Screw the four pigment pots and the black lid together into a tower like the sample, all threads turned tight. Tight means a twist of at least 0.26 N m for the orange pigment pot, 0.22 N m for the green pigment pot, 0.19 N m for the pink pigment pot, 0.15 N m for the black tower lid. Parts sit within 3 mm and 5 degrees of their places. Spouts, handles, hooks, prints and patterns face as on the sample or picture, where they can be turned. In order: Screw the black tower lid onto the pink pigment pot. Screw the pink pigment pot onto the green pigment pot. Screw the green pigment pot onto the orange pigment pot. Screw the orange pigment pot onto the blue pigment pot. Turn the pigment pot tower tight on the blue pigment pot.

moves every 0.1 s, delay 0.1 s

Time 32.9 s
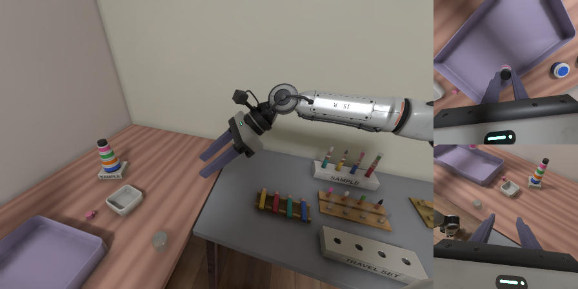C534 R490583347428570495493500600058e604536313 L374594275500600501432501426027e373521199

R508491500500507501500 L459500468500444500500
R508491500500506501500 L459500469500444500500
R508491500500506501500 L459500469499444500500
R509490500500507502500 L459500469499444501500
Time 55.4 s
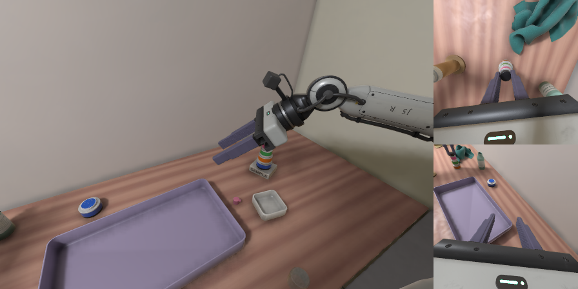C534 R501572347425564516521500598058e617536300 L357598274500600501441499581027e371531199

L500507499499556500500e500500501
L500506499500557500500e500499499
L500505499500557500500
L499505498500557500500
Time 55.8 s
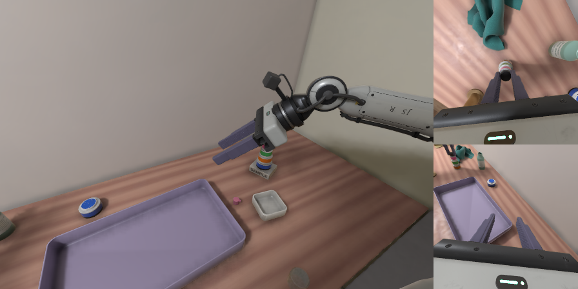C534 R501572347425564516521500598058e617536300 L357599274501600500521500598027e371531200

L499504498500557500500
L499503499500556501500
L499503500500553501500
L499503500500534500500e500499501
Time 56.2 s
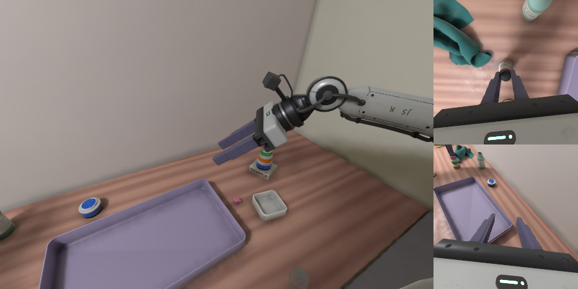C534 R501572347425565516521500598058e617536300 L357599273500600500586500551027e371532200

hold
hold
hold
L500503499500501500514
hold
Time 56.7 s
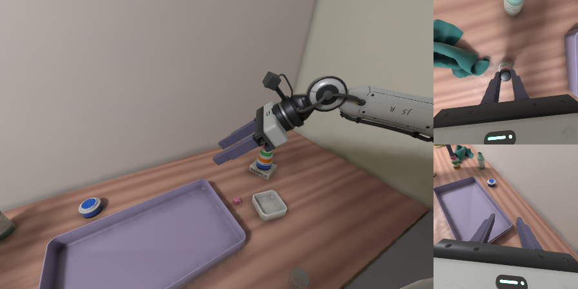C534 R501572347425564516521500598058e617536300 L357599273500600500594500533027e371532200

hold
hold
L500499500500488500500
L500498500500468500500
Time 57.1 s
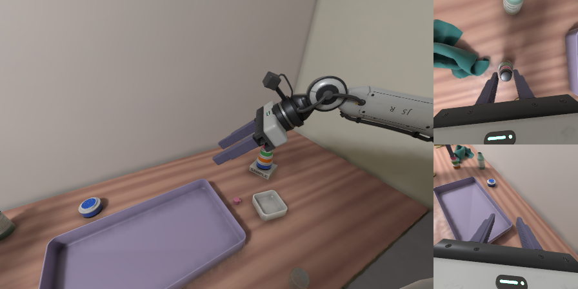C534 R501572347425565516521500598058e617536300 L357599273500600500594500534041e371532199

L500499500500454500500
L500500500500449500500
L500500501500448500500e501495500
L500500501500448500500
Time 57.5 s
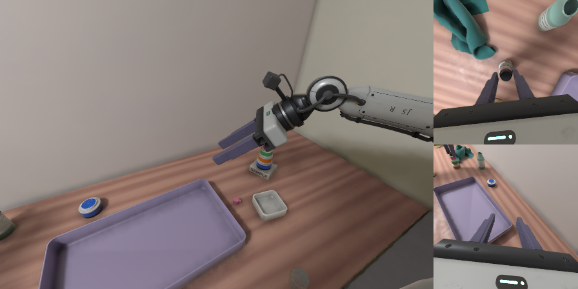C534 R501572347425565516521500598058e617536300 L357599273500600500551500586041e371532199

L500499500500449500500
L500500500500449500500
L500500500500449500500
L500500500500448500500
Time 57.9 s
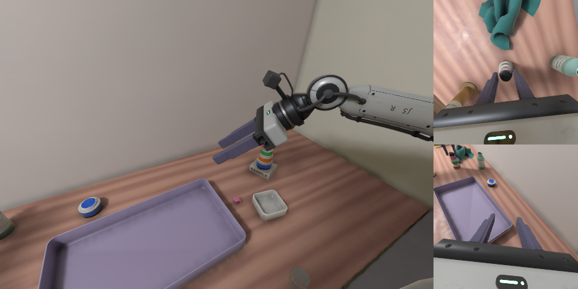C534 R501571347425565516521500598058e617536300 L357598273500600500477500597041e371530200

L500500500501448500500
L500500500501449500500e500497499
L500500500500449500500
L500500501500449500500
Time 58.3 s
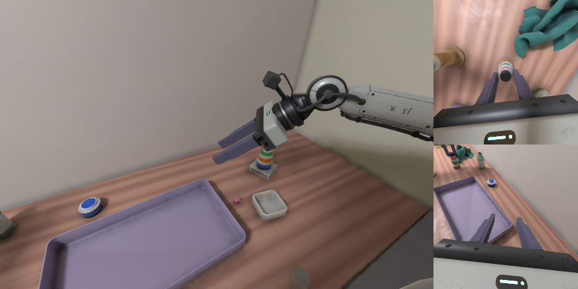C534 R501571347425565516521500598058e617536300 L357599273500600500416500554041e371531199

L500501500500448500500
L500500500500448500500
L500500500501449500500e500498500
L500500500501449500500
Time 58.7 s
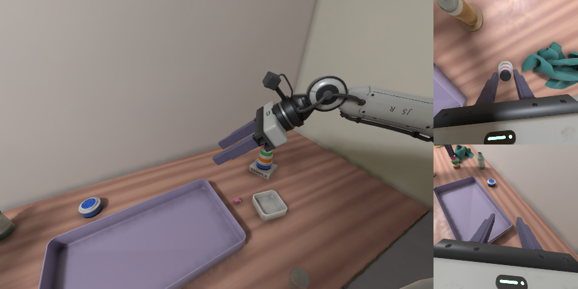C534 R501572347425565516521500598058e617536300 L357599273500600500402500480041e371531200

L500500500500448500500
L500500499500448500500
L500500500500449500500e501495499
L500500500500449500500
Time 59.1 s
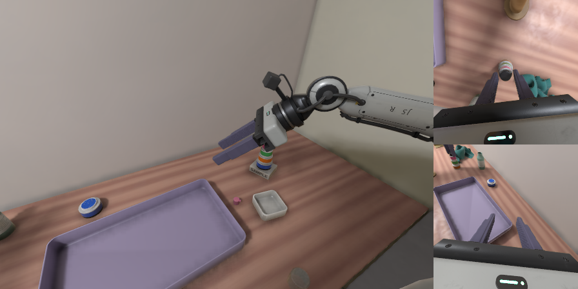C535 R501572347425565516521500598058e617536300 L357599273500600500444500417041e371530199

L500500500500460500500
L500500500500480500500
L500500500
L500500500
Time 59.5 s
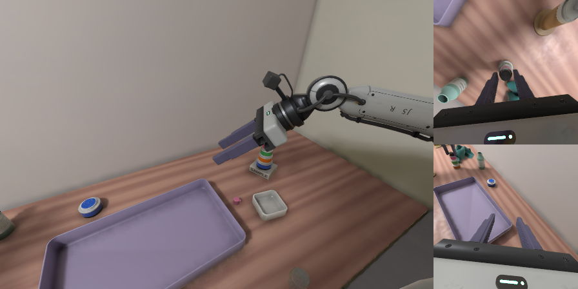C534 R501572347425565516521500598058e617536300 L357599273500600500487500401041e372529199

hold
L500500500500501500460
hold
hold
hold
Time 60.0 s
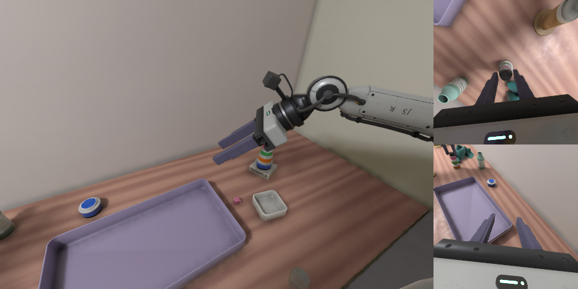C534 R501572347425565516521500598058e617536300 L357599273500600500486500401041e371529199

hold
hold
hold
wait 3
L500501500500511500500
